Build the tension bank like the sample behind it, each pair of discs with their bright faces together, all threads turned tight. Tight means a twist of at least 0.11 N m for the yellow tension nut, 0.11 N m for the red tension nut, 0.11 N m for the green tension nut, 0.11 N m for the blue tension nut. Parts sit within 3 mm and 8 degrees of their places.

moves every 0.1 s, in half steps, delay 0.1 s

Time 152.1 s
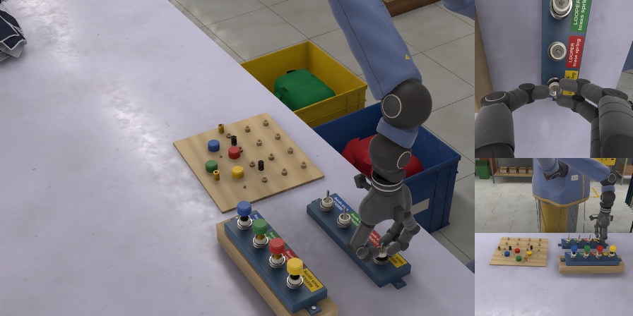C539 R562794534500600500587500550012t500482659i515518661m485515659e536656629

Rt500496500i500504500m500504500
Rt500495500i500505500m500506500
Ri500503500
hold
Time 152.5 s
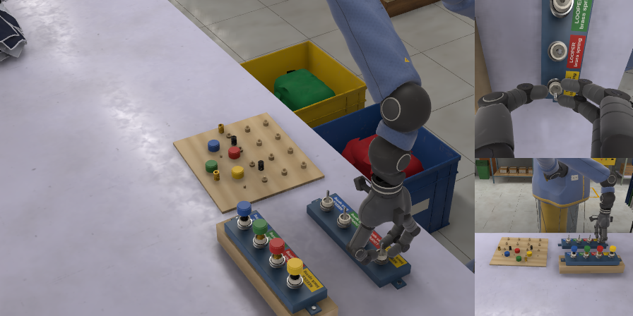C539 R562794534500600500587500550021t500477659i515522661m485520660e536656629

R504494503e493510503
R504472503
R502448500
R504428499
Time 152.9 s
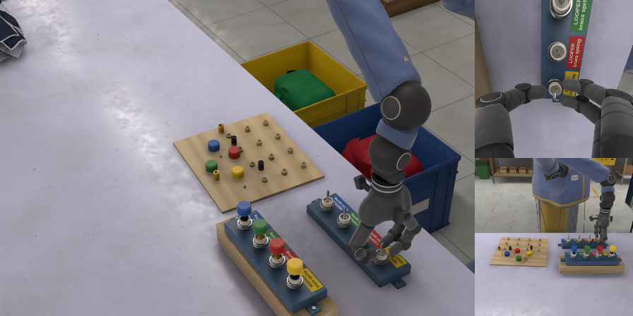C539 R562791534500600500587500550024t500476659i515523661m485522660e537654631

R504428501
R504438501
R502454500
R502470500
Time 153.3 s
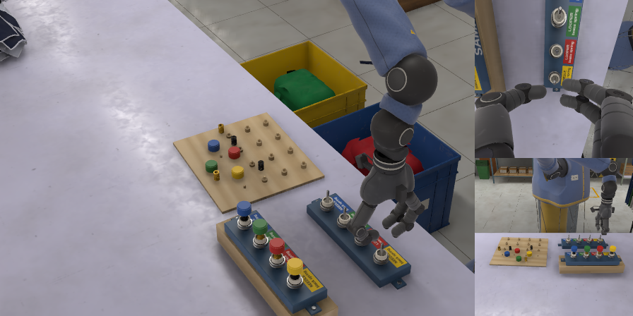C539 R562777534500600500587500550024t500476659i515523661m485522660e540648635

R502480500e497502504
R502488500
hold
hold
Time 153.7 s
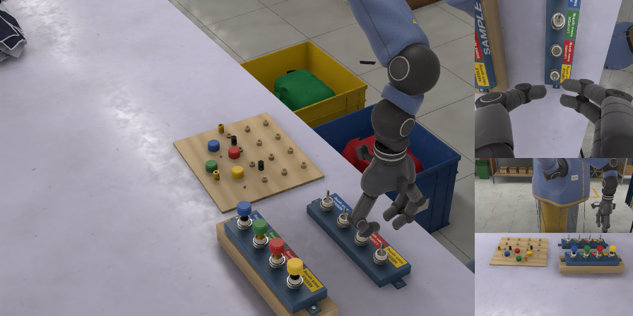C539 R562774534500600500587500550024t500476659i515523661m485522660e540647636

hold
Rt500497503i500503502m500503503
Rt500487511i500517512m500517513
Rt500459521i500541520m500542521
Rt500443516i500555516m500556516
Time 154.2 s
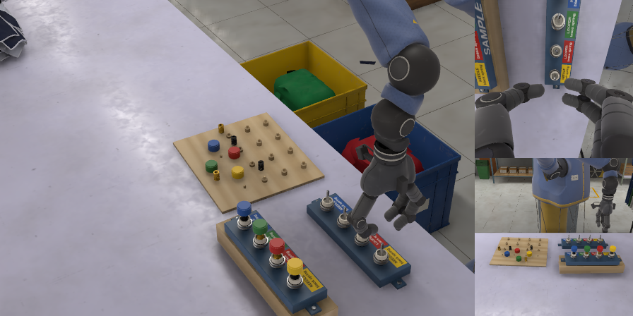C539 R562774534500600500587500550054t500462671i515539673m485539673e540647636

Rt500451507i500550505m500550505
Ri500530498m500530498
Rt500486497i500514497m500514497
Rt500493498
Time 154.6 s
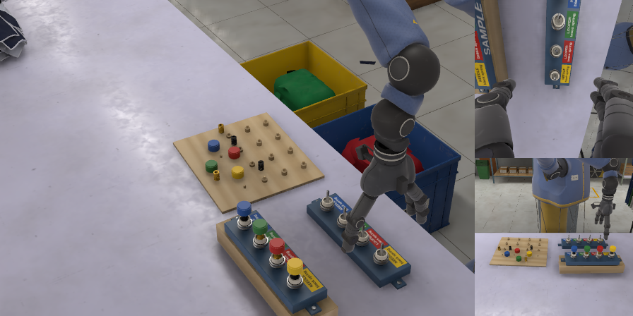C539 R562774534500600500587500550152t500411678i515589678m485589678e540647636

Rt500495499
hold
R502482502t500509500i500491500m500492500
R502458502500502500500t500512500i500488500m500488500
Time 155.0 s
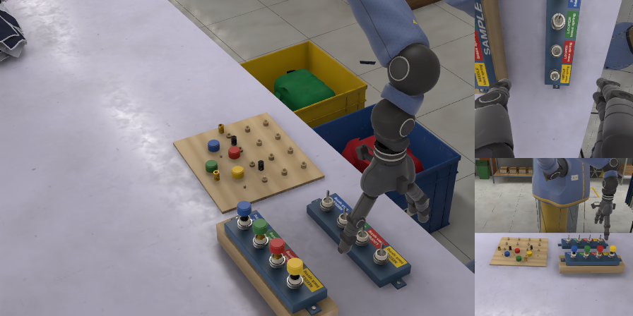C539 R562773534500600500587500550152t500410677i515588678m485588678e540647636

R495438505500506500500i500488500m500488500
R486432509500508500500t500508499i500489499m500489499
R472442517500510500500t500507500i500489500m500489500
R457456522500512500500t500507500i500488500m500489500
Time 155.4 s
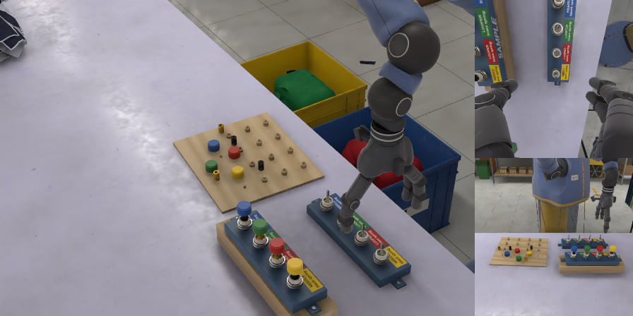C539 R557760536500600500590500544124t500424677i515570678m485570678e542642642

R446474526500514500500t500507500i500488500m500488500e485510534
R441488529502512500500t500507500i500488500m500488500e482516531
R440496533502508500500t500508500i500488500m500488500e482518531
R442498535500506502500t500508499i500488500m500488500
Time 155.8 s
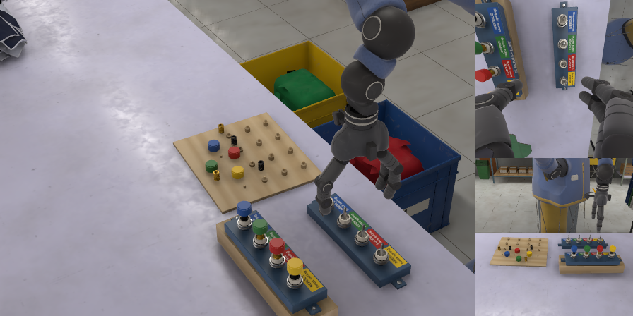C539 R546758541501600500593499537104t500432677i515558678m485558678e539644650

R444498538500506502500t500509499i500488500m500488500
R445498540t500509500i500488500m500488500
R447496541502504502500t500510500i500488500m500488500e504492531
R448498545t500510500i500488500m500488500e508486532
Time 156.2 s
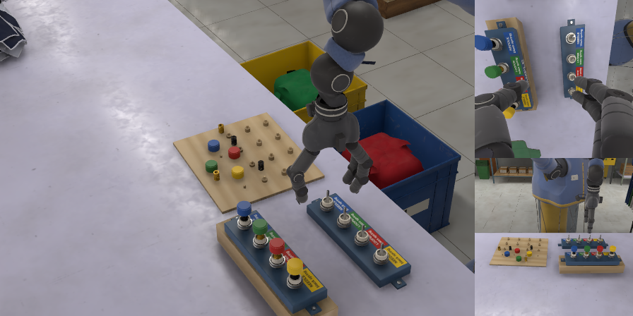C539 R533758550501600500594500534079t500442677i515544678m485544678e537646658

R450496547t500510500i500488500m500488500
R451496550500502500500t500512500i500488500m500488500
R453498552t500512500i500488500m500488500e496506540
R457498555t500512500i500488500m500488500e509488536
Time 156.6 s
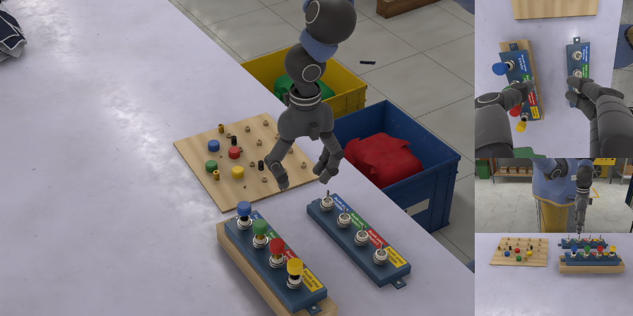C539 R522758560501600500594499533051t500456677i515530678m485530678e537646668

R461496555502498502500t500512500i500494500m500489500e507490538
R464496558t500512500i500495500m500495500e498506542
R466498560500498502500t500512500i500496500m500496500e493516547
R467500563500498500500t500512500e497512548
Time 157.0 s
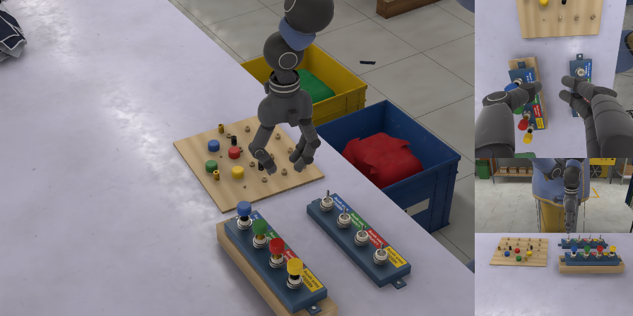C539 R512758574500600499594500534026t500472677i515521678m485521678e537645678

R471496564500496500500t500503499i500496499m500495499e512490541
R477496565t500502500i500499500m500499500e517486540
R481496566502498502500t500504499i500497499m500497499
R483498568502496502500t500511497i500493498m500494498
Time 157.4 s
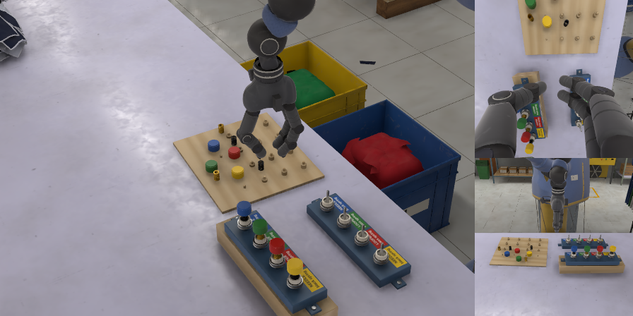C539 R507758585500600499593500536020t500476676i515519678m485518678e540644689

R482498570502496500500t500501500i500499500m500501500
R486498569t500499501i500502501m500503501e516492544
R491498567500498500500t500497502e527478540
R494494570502496500500
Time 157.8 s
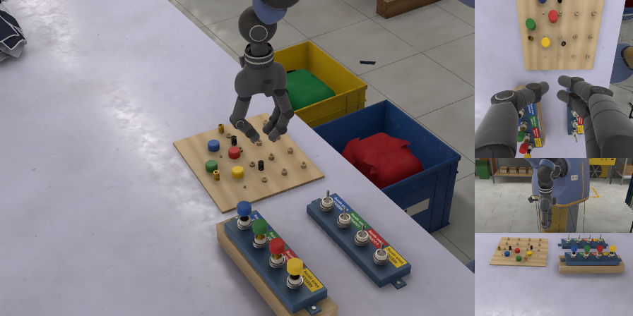C539 R503758600500600499593500538017t500479676i515518678m485519678e543643700

R494498570
R494506570500498500500i500501500
R498522563500496500500
R501540549502494500500
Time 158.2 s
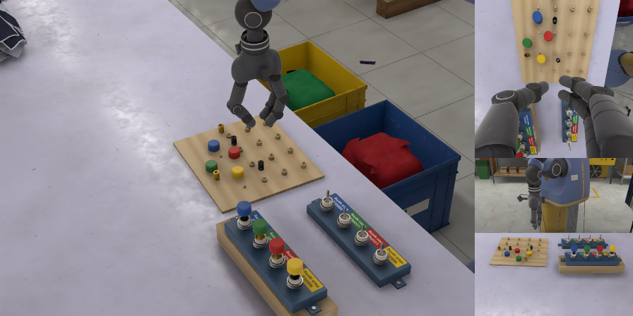C539 R501760615501600499592500540018t500479677i515519678m485519678e546645712

R502554533502494502500
R502562521502492502500
R504566513500492500500
R502568509
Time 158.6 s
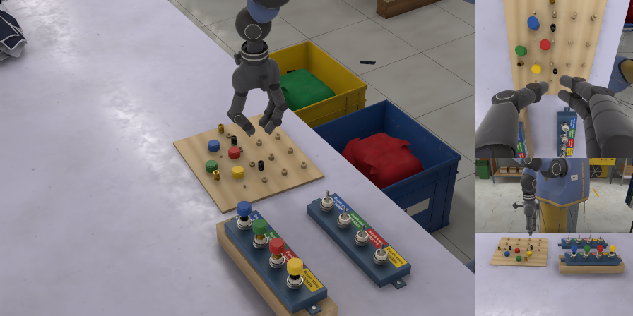C539 R501773620500600500589500545018t500479677i515519678m485519678e543651715

R503562505500498500500
R504552503500498502500
R504538499500498502500
R504526501
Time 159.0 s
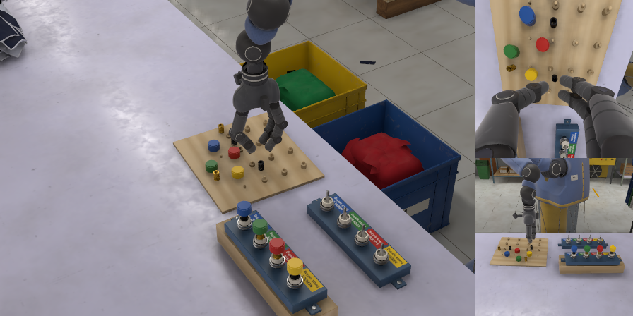C539 R501785620500600500589500546018t500479677i515519678m485519678e539658715

R504514503
hold
hold
hold
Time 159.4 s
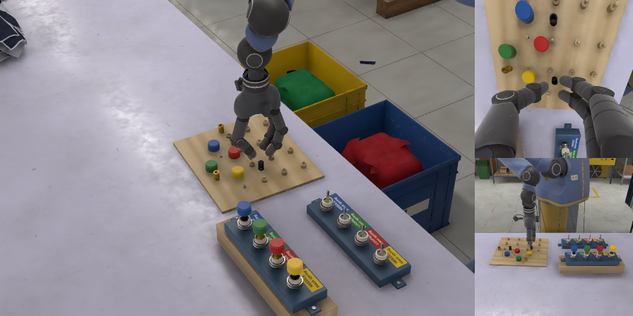C539 R501788620500600500589500546018t500479677i515519678m485519678e538659715

hold
R500514498
R501530496
R501536496
R502530498m500499500
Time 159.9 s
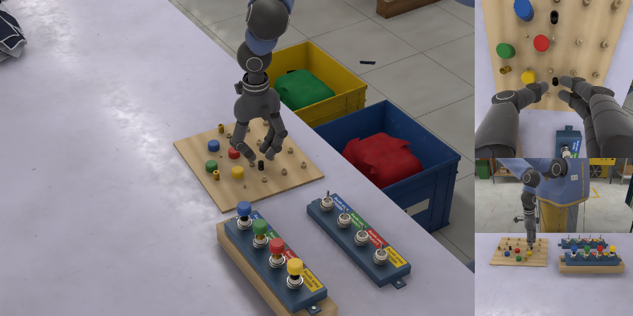C539 R500793620500600500589500546018t500479677i515519678m485519678e536662714

R504520501t500501500i500499500
R504512501t500502500i500498500m500498500
R504504501t500501500i500499500m500499500
Rt500502500i500498500m500499500
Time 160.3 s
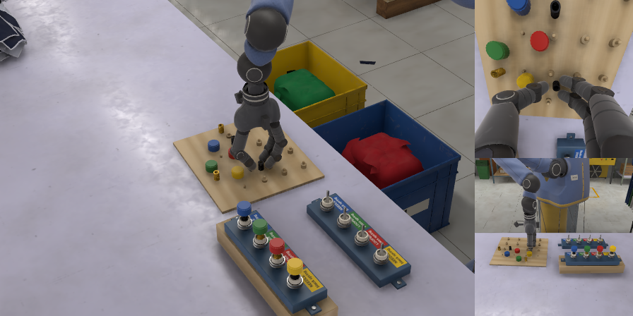C539 R500797620500600500589500546016t500480677i515518678m485518678e535664713

Rt500501500i500499500m500499500
Rt500503500i500497500m500496500
Rt500505500i500495500m500495500
Ri500495500m500495500
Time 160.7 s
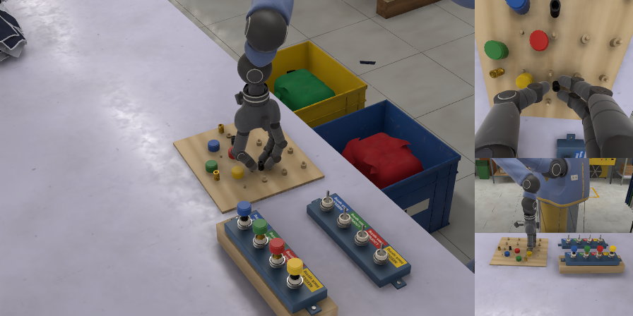C539 R501797620500600500589500546010t500483677i515516678m485515678e535664713

Rt500505500i500495500m500495500
Rt500505500i500495500m500495500
Rt500505500i500495500m500495500
Rt500501499i500499499m500499499
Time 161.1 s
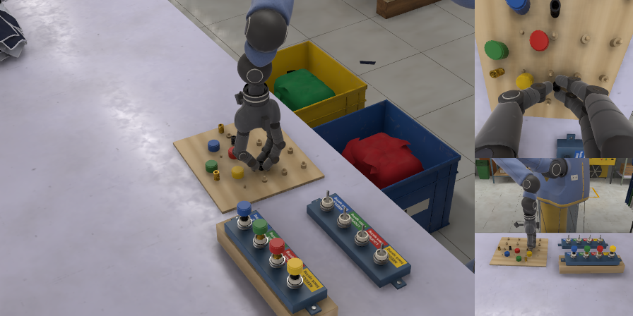C539 R501797620500600500589500546000t500488677i515511679m485511679e535664713

Rt500500499i500500499
hold
hold
Rm500499500
hold
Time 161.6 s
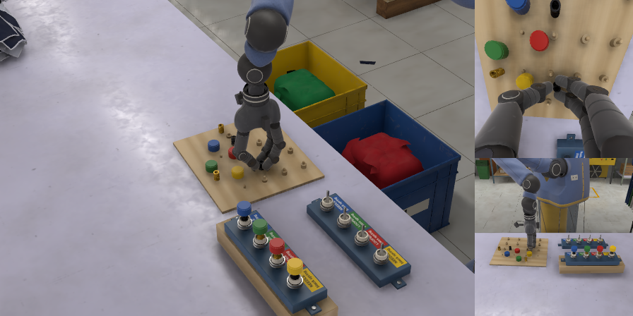C539 R501797620500600500589500546001t500487676i515511678m485511678e535664713

hold
R502490500
R502480500
R504460501500504500500
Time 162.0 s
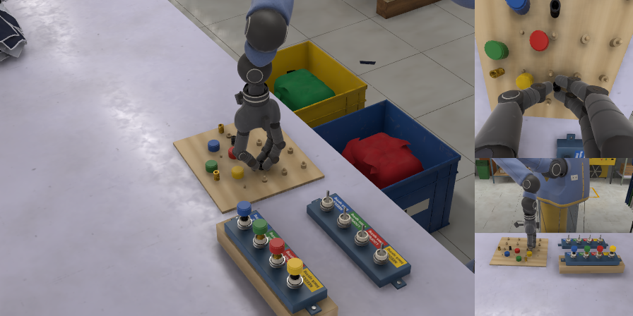C539 R500795620500600500589500546001t500487676i515511678m485511678e535663714

R509440496500508500500
R523416474500508500500e516462489
R542402451500506500500e516454473
R567420421500500500500e503464452
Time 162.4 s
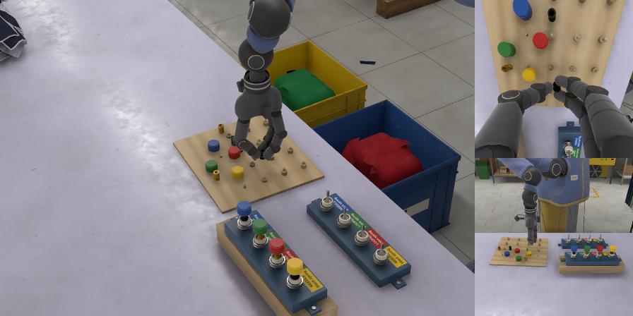C539 R505780614500600500591501542001t500487676i515511678m485511678e539655712

R585450403500496498500e491474431
R590478395500492498500
R590490395500490500500
R585498403500492500500
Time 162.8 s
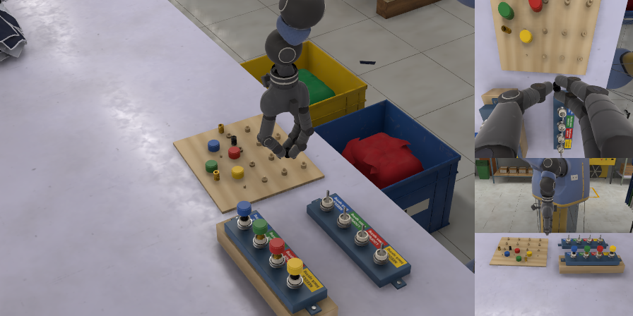C539 R523774593499600501589500546001t500487676i515511678m485511678e538648695

R576498413498494498500
R560496434
R542496453
R526500472498498500500
